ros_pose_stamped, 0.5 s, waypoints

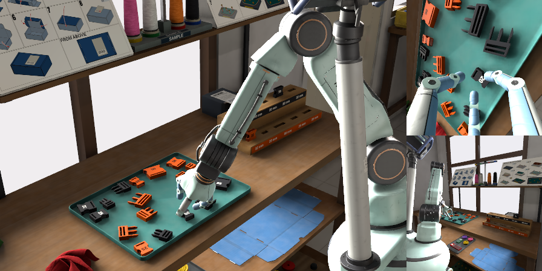R 357 296 49, 52 -5 -85, -84 16 -52, 41, tips 0 -28 147, 25 15 147, -24 14 146. Base. Camera -492 1137 879, 61 -65 -46, -73 -68 -1
pose: {position: {x: 0.3573, y: 0.2960, z: 0.0487}, orientation: {x: -0.617, y: 0.739, z: -0.192, w: 0.189}}
gripper: {position: 0.0413}
thumb: {thumb_x: 0.0000, thumb_y: -0.0281, thumb_z: 0.1465}
index: {index_x: 0.0254, index_y: 0.0153, index_z: 0.1472}
middle: {middle_x: -0.0244, middle_y: 0.0140, middle_z: 0.1462}
base: {forward: 0.0000, left: 0.0000, turn_left: 0.000}

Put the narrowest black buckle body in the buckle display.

pose: {position: {x: 0.3552, y: 0.2939, z: 0.0430}, orientation: {x: -0.621, y: 0.736, z: -0.203, w: 0.177}}
gripper: {position: 0.0412}
thumb: {thumb_x: 0.0000, thumb_y: -0.0279, thumb_z: 0.1468}
index: {index_x: 0.0249, index_y: 0.0149, index_z: 0.1470}
middle: {middle_x: -0.0248, middle_y: 0.0141, middle_z: 0.1463}
base: {forward: -0.0001, left: 0.0002, turn_left: 0.000}
